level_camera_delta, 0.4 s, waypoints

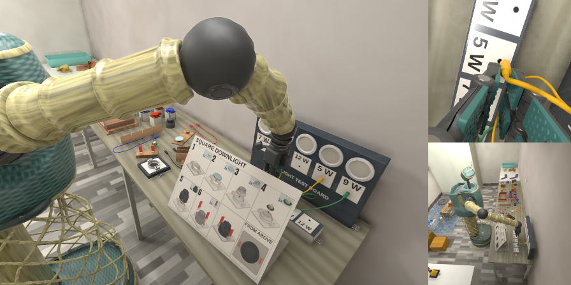R 243 578 675, -3 100 2, 76 0 65, 11. Base. Camera 685, 2 53 85, 100 -4 0

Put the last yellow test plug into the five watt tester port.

R501512500500500500489 B500500500
